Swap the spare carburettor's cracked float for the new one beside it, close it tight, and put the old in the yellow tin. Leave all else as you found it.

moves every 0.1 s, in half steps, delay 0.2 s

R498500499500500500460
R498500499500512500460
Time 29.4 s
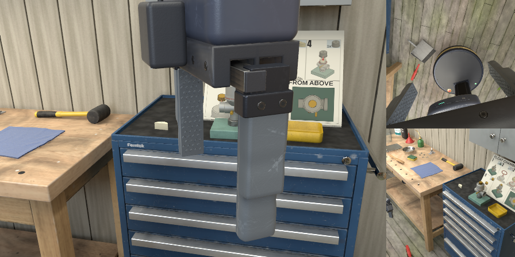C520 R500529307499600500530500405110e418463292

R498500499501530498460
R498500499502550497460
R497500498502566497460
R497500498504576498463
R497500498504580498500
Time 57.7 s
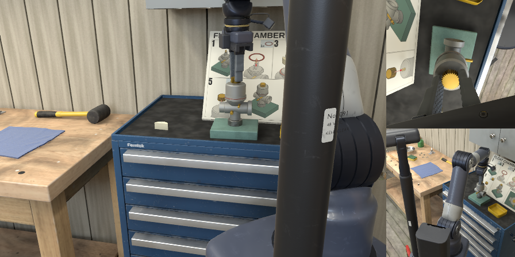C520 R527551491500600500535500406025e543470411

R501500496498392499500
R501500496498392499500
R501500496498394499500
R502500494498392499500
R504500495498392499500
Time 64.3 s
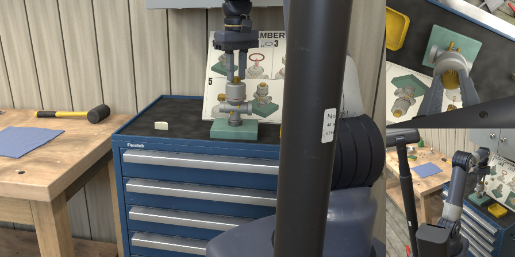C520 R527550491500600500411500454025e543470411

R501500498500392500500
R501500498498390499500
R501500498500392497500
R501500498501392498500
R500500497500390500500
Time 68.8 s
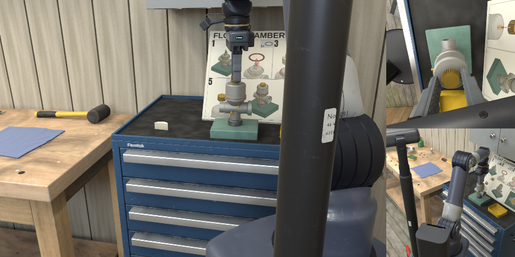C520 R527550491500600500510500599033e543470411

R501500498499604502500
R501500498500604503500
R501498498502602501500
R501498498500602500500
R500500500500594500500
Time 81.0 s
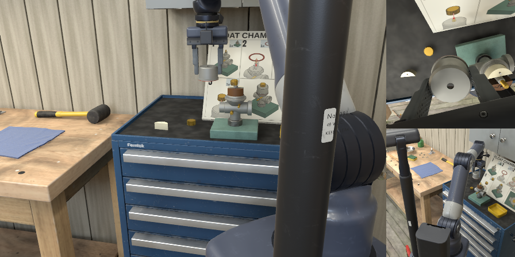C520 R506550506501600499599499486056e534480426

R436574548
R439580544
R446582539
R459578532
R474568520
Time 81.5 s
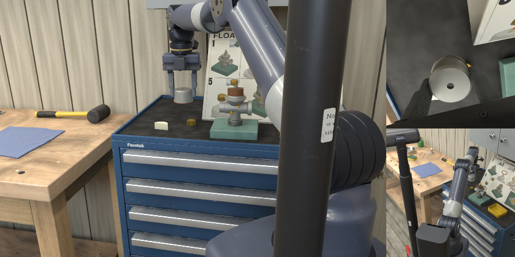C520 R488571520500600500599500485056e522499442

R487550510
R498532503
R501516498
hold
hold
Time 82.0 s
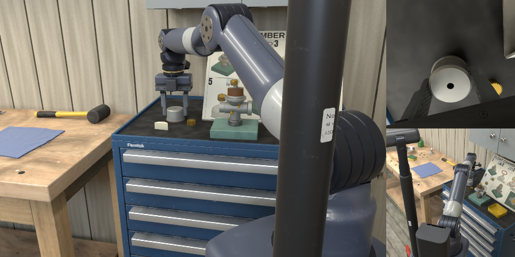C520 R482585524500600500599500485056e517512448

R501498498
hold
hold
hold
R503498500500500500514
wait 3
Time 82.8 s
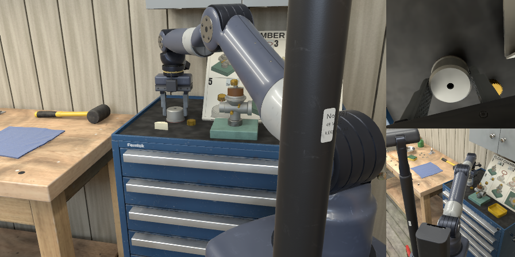C520 R482585524500600500599500485061e517513448

R501490498
R501468498
R504450495
R513444490500494500500
R529444483500488500500
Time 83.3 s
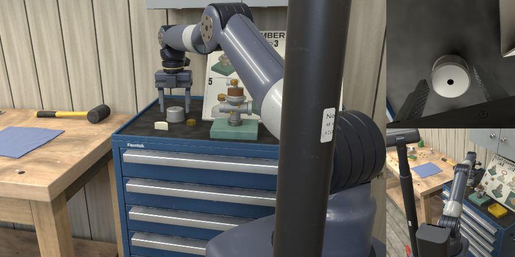C520 R482581524500600500599500485070e517512448

R552440470500484500500
R571434459500482500500
R580434454500484500500
R580438451498486499500
R582438448498488499500
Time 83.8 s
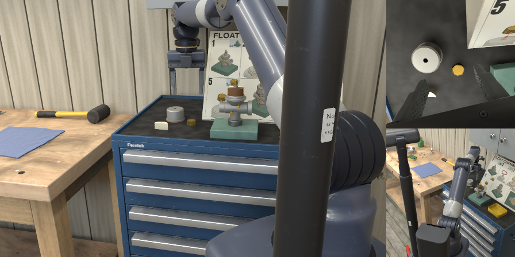C520 R495565517500600501600500498070e524496440

R581442444
R580446438
R575454435498504499500
R568466434498512499500
R552482442500520500500
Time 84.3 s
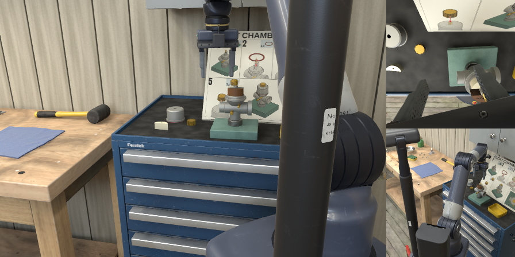C520 R517549502500600500600500505070e537478423

R531500461500528500500
R517510478498526499500
R507508491498514499500
hold
hold
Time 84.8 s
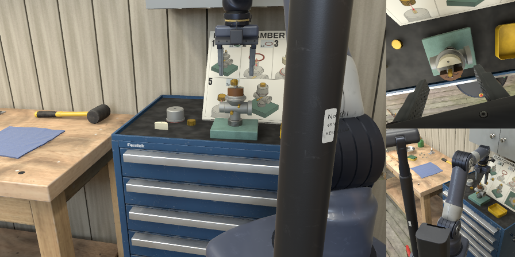C520 R527548491500600500599500485070e543470410

R499512492500502500485
R497526485500506500500
R497532485500506500500
R499534489
R501532496
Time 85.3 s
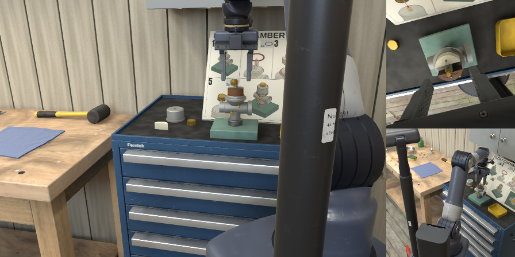C520 R526551489500600500598500482055e543469410

R501526498
R501514498
hold
hold
R501500498500502500484
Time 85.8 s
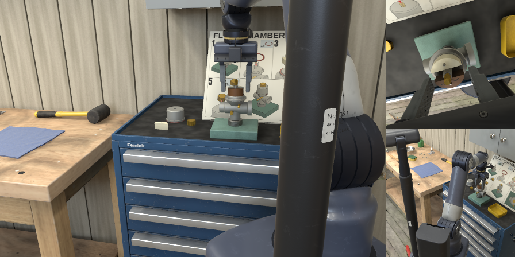C520 R526558488500600500598500481055e542470411

hold
hold
R501498498
R501496498
R501482498500500500496
R501466498
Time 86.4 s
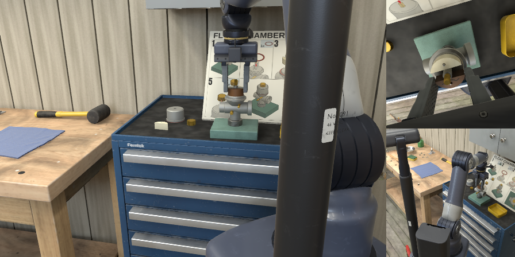C520 R526558488500600500598500481042e542470411

R501458498
R503456500
R507458498500496500500
R516462493500494500500
R540474486500494500500
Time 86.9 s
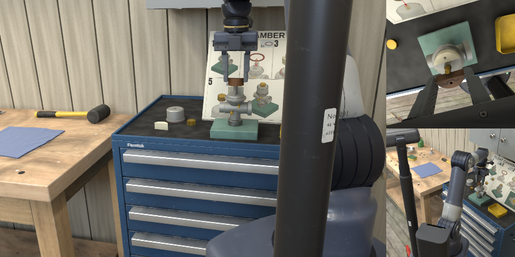C520 R526550488500600500598500481042e543469408

R566492478500496500500
R586516476
R592536478500502500500
R588550483500504500500
R584558488500506500500
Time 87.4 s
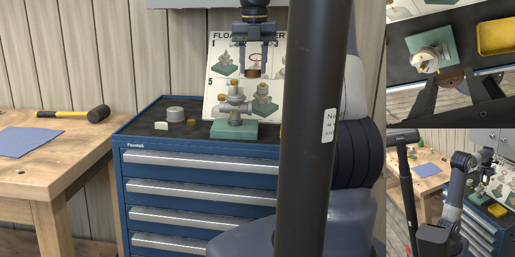C520 R539546484500600500599500485042e547467403

R580564490500508497500
R574568490500508497500
R566566494500506500500
R558564495500506500500
R539554496501506498500
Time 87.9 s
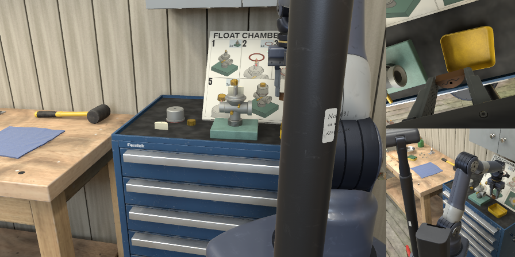C520 R562562481500600500598500479042e554468406

R522540498501506498500
R510520498
R503506500
hold
hold
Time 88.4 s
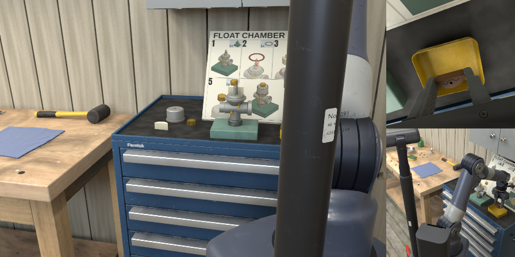C520 R571575480500600500597500474042e558470411

R500512497
R500526497
R500532497
R498530499
R498528499
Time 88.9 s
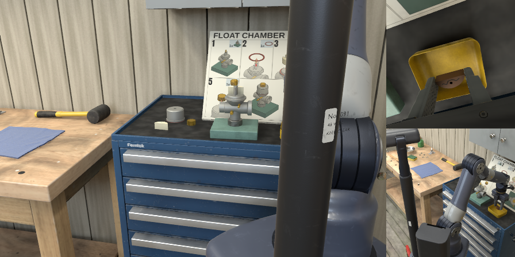C520 R571579480500600500597500474042e558471413

R501526498
R501516498
hold
hold
hold
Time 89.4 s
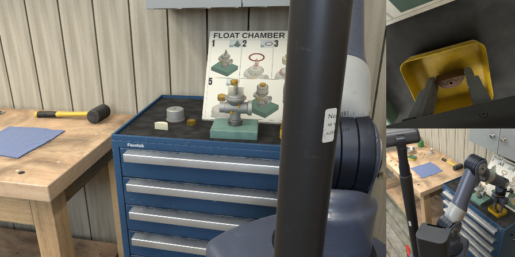C520 R571585480500600500597500474042e559473417

R500502497
R500504497
R500504500
R500500500
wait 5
R501500498500500500514
hold
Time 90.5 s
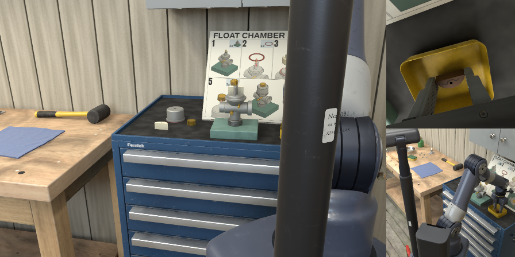C520 R571586480500600500597500474042e559473417

hold
R500498500
R500488500
R498466499
R498450499500492500500
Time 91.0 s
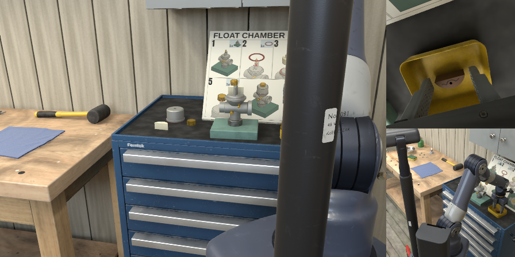C520 R571585480500600500597500474056e559473417

R498452499500480500500
R488452503501462498500
R470440509501440498500
R450428511501424498500
R435424514501418498500
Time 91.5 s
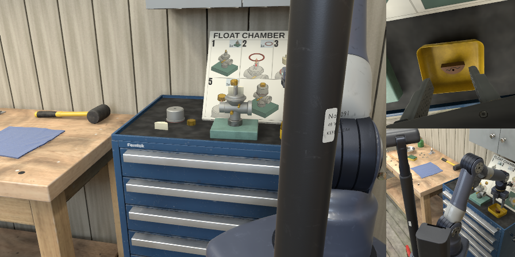C520 R569573481501600501600499496056e557470411

R424430518501420498500
R414436521502420497500
R407446520501422496500
R401454521500420497500
R400468522498420499500
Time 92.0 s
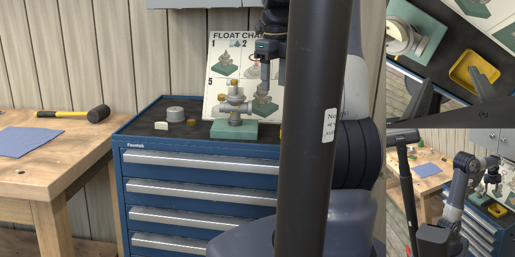C520 R549554486502600503575497566056e550467404

R397480523498418499500
R394494523498416496500
R396508522498416496500
R397522520498416499500
R400536520497420500500
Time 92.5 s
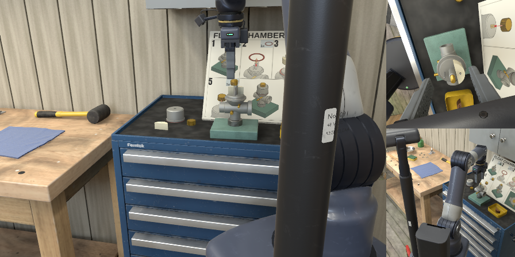C520 R520548492502600503505497600056e541470410

R404546518497422500500
R407554517497424500500
R411560516497428500500
R413564515497432500500
R422562514499438502500
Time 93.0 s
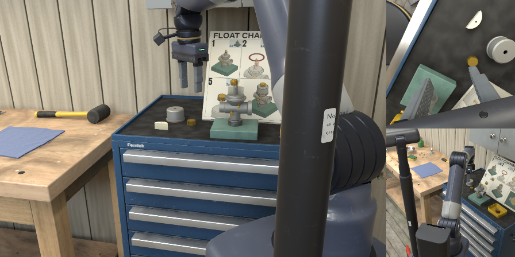C520 R493560497501600501435500576056e529478421

R434558512499446502500
R451546510500460503500
R467530507502472501500
R482516503502484501500
R493506499
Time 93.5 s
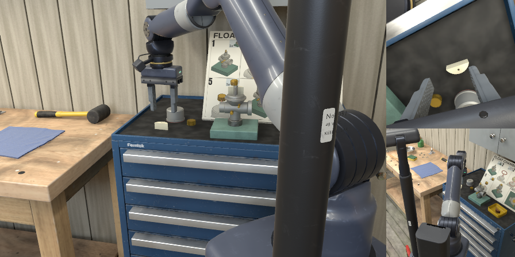C520 R475575501500600500407500536056e516491431

hold
R501498498500500500500
hold
hold
R503510502500502500500
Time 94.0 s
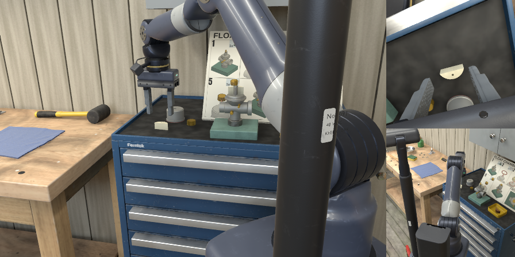C520 R473577501500600500405500531056e515493432

R505524507500504500500
R504530508
R502530504
R503530500
R502524497
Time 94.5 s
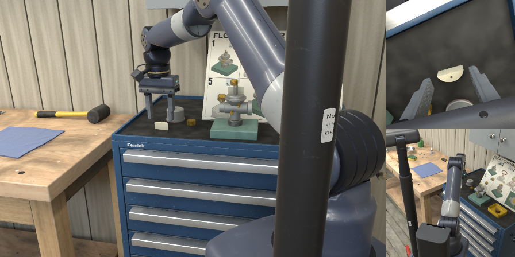C520 R473582503500600500406500533056e514495434

R501514498
hold
hold
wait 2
R501498498500502500482
hold
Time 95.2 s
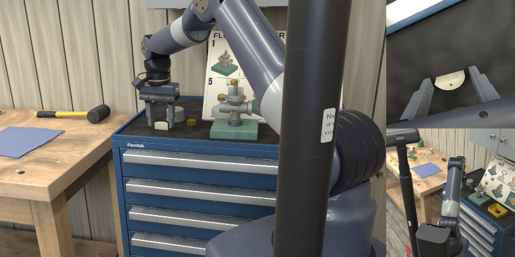C520 R473587502500600500406500533056e513497435

hold
hold
R503496500
R503484500500504500500
R504472498502512501500
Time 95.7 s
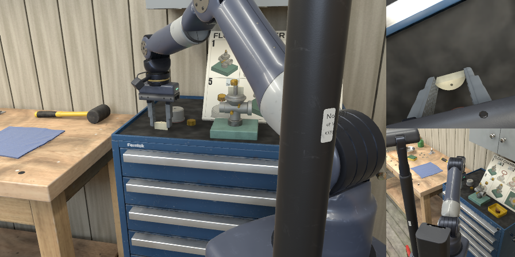C520 R473587502501600500406501534042e513497435

R512464497502534501500
R522460495502556501500
R539452493503572500500
R554444490504580501500
R564436487504582501500
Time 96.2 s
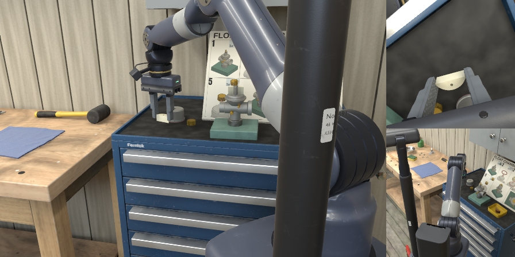C520 R475580502500600501417500556042e515493433

R569434484504582501500
R575434483504584501500
R576434482503586502500
R576438482503584502500
R576440482503584502500
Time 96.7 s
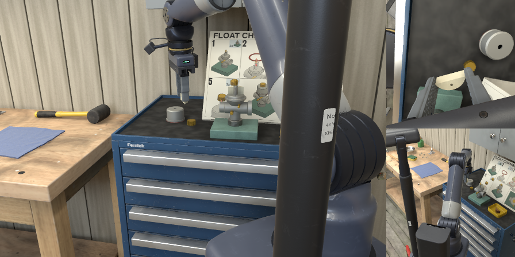C520 R492563499502600505481496598042e526480423

R573446479503584502500
R570454479502584504500
R565462480502584504500
R559470481501584506500
R549480480499584504500
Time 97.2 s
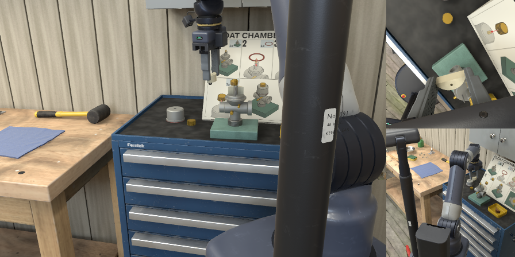C520 R512548494503600506557494582042e537472413

R542490483498582506500
R532500485498580506500
R523508488496574505500
R512516492496560505500
R505520497498542503500
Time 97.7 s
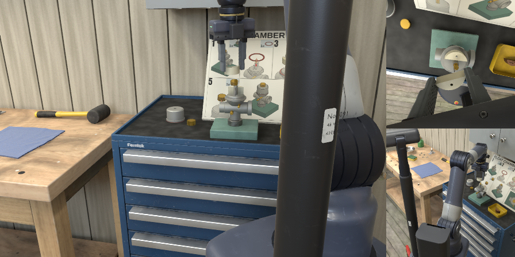C520 R525544489502600503599498516042e542469407

R503526500499522502500
R501532498
R501522498
hold
hold
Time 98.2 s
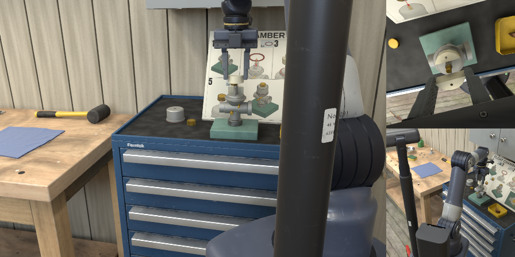C520 R526550488500600500598500482042e543469409

hold
R500502497
R500504497
R500506500
R500508500
R501508498
